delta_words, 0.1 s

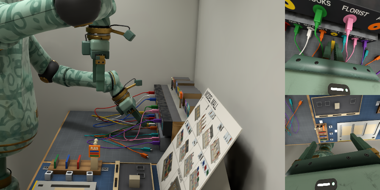R -115 240 1171, 0 100 0, 18 0 -98, 110. L 20 482 1599, 65 76 2, 3 1 -100, 11. Base. Camera 539, 1 23 97, 100 -3 0

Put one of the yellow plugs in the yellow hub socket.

R right 0 L right 4 down 6 close 11 B500500500
